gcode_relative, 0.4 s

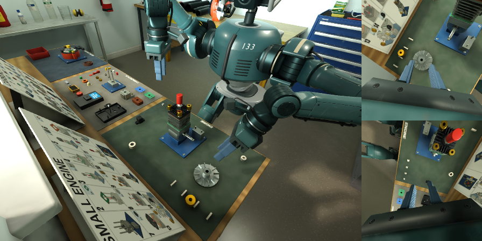R 404 -115 233, 0 0 -100, 88 48 0, 30. L 466 197 120, 36 -36 -86, -92 -28 -26, 39. Base. Camera 791 319 528, -56 -49 -67, -67 74 2

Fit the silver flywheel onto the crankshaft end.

T1 G91 G1 X-23.5 Y-85.3 Z-33.6 A0.5 B0.0 C22.4 S30.2
T2 G91 G1 X19.2 Y-12.7 Z-31.0 A-17.6 B5.5 C19.0 S38.5
